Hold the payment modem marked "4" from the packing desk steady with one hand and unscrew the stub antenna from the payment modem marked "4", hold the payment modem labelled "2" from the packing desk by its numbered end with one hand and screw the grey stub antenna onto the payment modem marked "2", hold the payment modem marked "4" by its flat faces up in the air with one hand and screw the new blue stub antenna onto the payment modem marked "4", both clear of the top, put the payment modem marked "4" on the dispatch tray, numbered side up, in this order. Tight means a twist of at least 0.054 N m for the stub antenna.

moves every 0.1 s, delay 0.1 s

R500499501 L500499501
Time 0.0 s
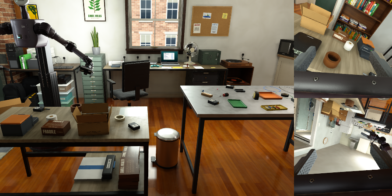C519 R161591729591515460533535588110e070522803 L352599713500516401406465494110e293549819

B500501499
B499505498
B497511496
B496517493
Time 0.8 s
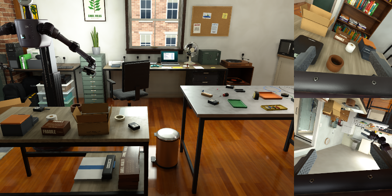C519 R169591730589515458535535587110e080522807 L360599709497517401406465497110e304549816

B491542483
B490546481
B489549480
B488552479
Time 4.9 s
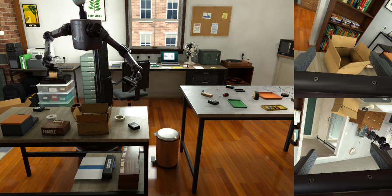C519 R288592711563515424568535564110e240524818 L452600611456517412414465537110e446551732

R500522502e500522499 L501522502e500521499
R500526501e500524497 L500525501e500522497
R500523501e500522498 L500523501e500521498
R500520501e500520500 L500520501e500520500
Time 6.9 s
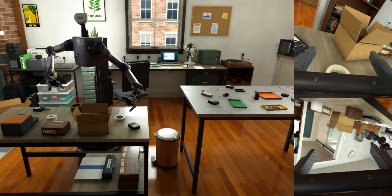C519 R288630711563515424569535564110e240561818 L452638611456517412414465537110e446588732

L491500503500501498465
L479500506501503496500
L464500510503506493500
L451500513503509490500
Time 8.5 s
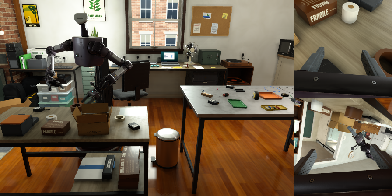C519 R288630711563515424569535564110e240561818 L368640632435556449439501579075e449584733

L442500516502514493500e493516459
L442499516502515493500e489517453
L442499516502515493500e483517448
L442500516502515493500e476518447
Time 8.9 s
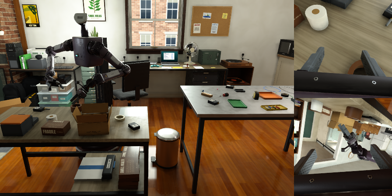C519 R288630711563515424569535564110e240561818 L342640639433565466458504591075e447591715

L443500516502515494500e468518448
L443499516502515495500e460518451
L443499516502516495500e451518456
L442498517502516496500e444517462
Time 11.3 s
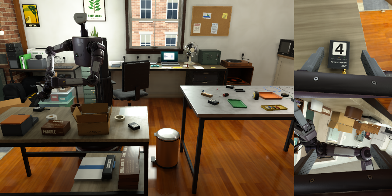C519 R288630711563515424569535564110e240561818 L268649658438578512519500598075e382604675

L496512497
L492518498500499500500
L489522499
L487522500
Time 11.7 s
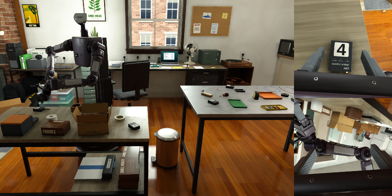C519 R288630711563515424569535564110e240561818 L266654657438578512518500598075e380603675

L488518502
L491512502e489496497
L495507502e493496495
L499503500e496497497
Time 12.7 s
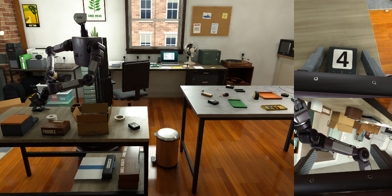C519 R288630711563515424569535564110e240561818 L260663658439578511518500598075e374602674

hold
hold
L501499501500500500460
L501499501500500500460
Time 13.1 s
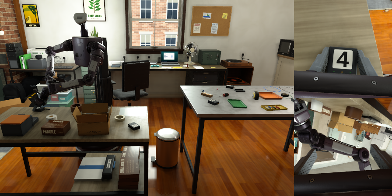C519 R288630711563515424569535564110e240561818 L260663658439578511518500598055e374602674

L501499500500500500490
L501499500500500501490
L501499500500500501490
L502499500500500500500
hold
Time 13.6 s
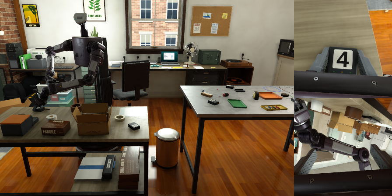C519 R288630711563515424569535564110e240561818 L259663658438578511518500598054e374602674

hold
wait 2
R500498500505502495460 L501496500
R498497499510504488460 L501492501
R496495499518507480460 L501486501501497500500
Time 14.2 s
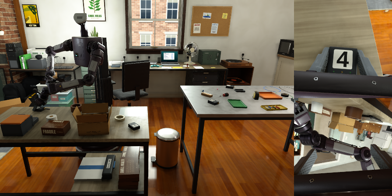C519 R287630711563515424570531564110e240561819 L260663658438578511518500598054e374602674

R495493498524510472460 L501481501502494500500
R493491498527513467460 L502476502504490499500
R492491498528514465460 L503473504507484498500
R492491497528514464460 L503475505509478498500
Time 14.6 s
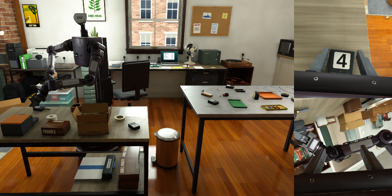C519 R284627710557517420581471551068e241560822 L260653658438578507506495600056e376603675

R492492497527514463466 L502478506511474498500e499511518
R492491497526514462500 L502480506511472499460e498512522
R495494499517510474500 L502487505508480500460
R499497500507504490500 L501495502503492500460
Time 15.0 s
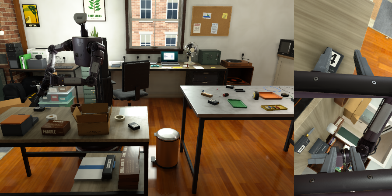C519 R280624709551520416560422518026e243558826 L260645661439579497472481594044e377607682

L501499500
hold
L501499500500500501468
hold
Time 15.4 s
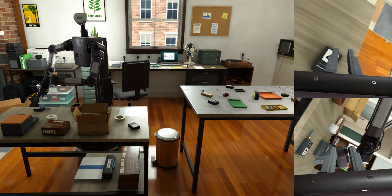C519 R280623709550521416553416511026e243557827 L260644661439579495465479591010e377608683

hold
L506502498497506500540
L512506496494514500540
L519510492490522501540
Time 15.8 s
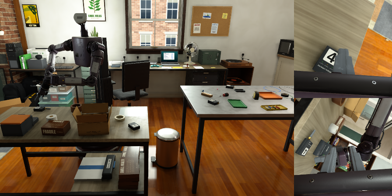C519 R280623709550520416553416511026e243557827 L262645661439579497471482594000e378608683

L524513491487528501540
L521511493488525501540
L514507495492517501540e509495492
L507503498496508501540
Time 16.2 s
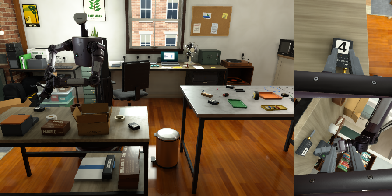C519 R280623709550521416553416511026e243557827 L269649658438578505503497600020e385604675

L503501500499502500540
hold
hold
L497504501
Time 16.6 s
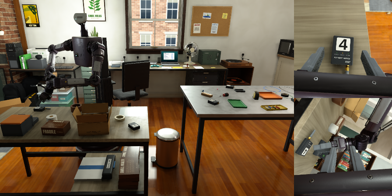C519 R280623709550520416553416511026e243557827 L271650657438578506510500599075e387604674

L492509502
L487515502500501501500
L485519502
L485520502
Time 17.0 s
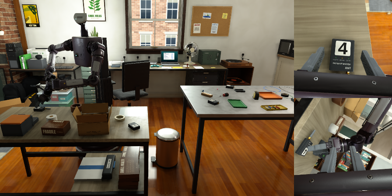C519 R280623709550521416553416511026e243557827 L266656658438578507511500599075e383604675

L487517502
L491511502500500500500
L496506501
L499502500
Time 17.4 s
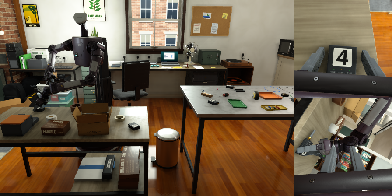C519 R280623709550520416553416511026e243557827 L261663658438578507511500599075e378603676

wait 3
L502499500500500500460
L502499500500500500460
L501499500500500500460
hold
hold
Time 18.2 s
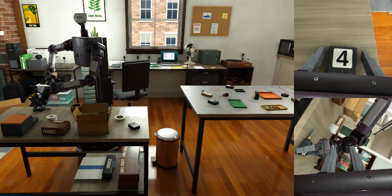C519 R280623709550520416553416511026e243557827 L260663658438578507511500599075e377603676

hold
L501500500500500500460
L502500500500500500460
L502500500500500500490
L501500500500500500490
L501500500500500500490
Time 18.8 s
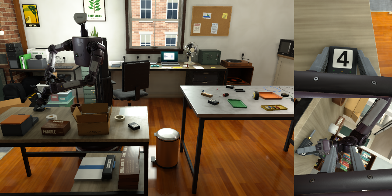C519 R280623709550520416553416511026e243557827 L261663658438578507512500599054e377603676

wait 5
R500498499504502494500 L501497500
R498496499508505487500 L501493500501499500500
R496494499514509477500 L501486500501497501500
R494492498519513468500 L502480502502495500500e501503503
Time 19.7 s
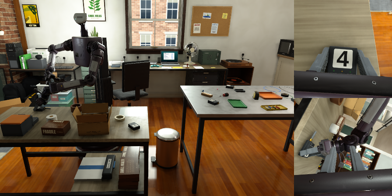C519 R279623709549521415545411504026e243557827 L260662658438578507511500599054e377603675

R493491498521515464500 L502476504504491500500e500504506
R492491498521516462500 L501473504506486500500e500505508
R493490497521516460500 L501474504509480499500e499507512
R492491497520517459500 L502476505511475499500e498509516
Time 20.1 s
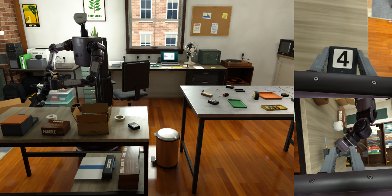C519 R275619708542523412491405471026e245555830 L261652659438578503497494600054e378605678

R492490497519517459500 L502477506511473500500e498509519
R492490497518517459500 L502479506512472501500e498509521
R493490497517518459500 L502480506512472502500e498508521
R493491498516518458500 L502480506511472503500e499507519
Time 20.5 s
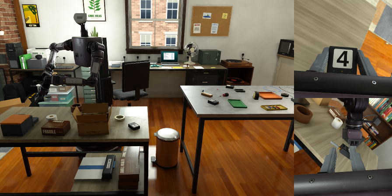C519 R271615707533525409431441458026e246553833 L261643662439579492458477588054e378609686

R492491498515518458500 L502480506511471504500e500506516
R492491498514518458500 L502481506511471505500
R492490497512518457500 L502481506511472506500
R492490497512519457500 L503480505511472507500
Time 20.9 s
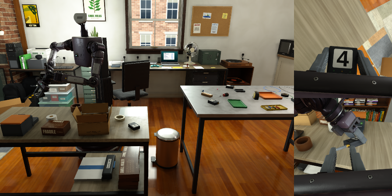C519 R267611706525528407403504475026e246551834 L262634664441578479428461557054e379612693

R492491497511519457500 L503480506511472507500
R493491498510519457500 L502480506510473508500
R493490498509519457500 L502480506509473509500
R492490497508520457500 L503481505509474509500
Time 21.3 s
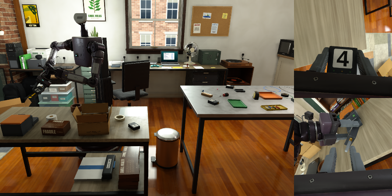C519 R263608704516529406425565507026e247549836 L262626667444576467417446515054e379611690

R493491497506519459500 L503483504508478509500
R493492498505517462500 L502486504506482508500
R495494499503513472500 L501490503504488505500
R498495500502509483500 L502494502503493503500
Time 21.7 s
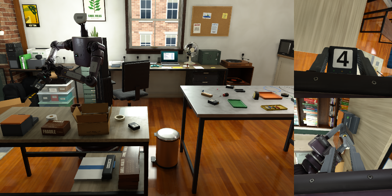C519 R259604703508531405482594529026e248548837 L263619669447573457426436480054e377606680

R501498500501504491500
L502498500500499501500
L501499500
R501499500 L501499500500500500500
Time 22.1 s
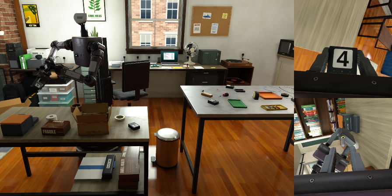C519 R259603703506531405500595532026e248548837 L263618669448573456429434474054e376605678

R501499500
R502500496 L501499501
R503502490
R503505483500500501500
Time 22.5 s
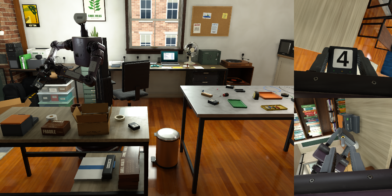C519 R259603702506531405500595531026e247548836 L263618669448573456429434474054e376605678

R503506478
R502505479e490514478
R502505482e492512481
R502503487
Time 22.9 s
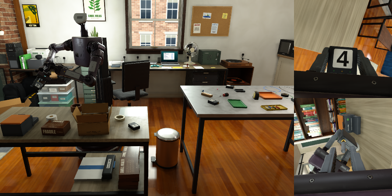C519 R259606694506531405500595532026e244555829 L263618669448573456429434474054e376605678

R503503493
hold
hold
R501499500
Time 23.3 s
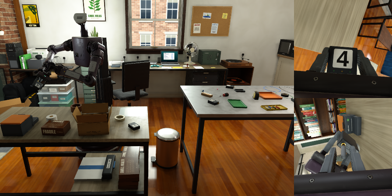C519 R259607690506531405500595531026e242558825 L263618669448573456429434474054e376605678

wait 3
R502499500
R503498501
hold
hold
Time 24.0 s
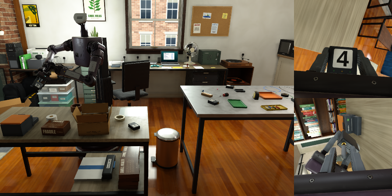C519 R260607690506531405500595531026e242558825 L263618669448573456429434474054e376605678

hold
R502500500500501500474
hold
hold
R501499500
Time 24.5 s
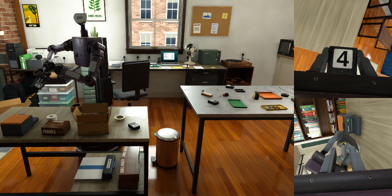C519 R260607690505531405500595532026e242558825 L263618669448573456429434474054e376605678

hold
hold
hold
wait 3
R501498500498492524500
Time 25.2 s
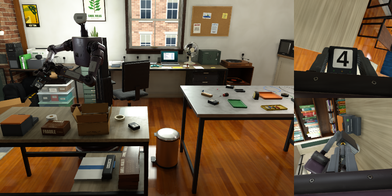C519 R260607690505532405500595532009e242558825 L263617669448573456429434474054e375605678

R501498500497484548500
R501498500496481556500
R502498499496481556500
R502498499496481556500
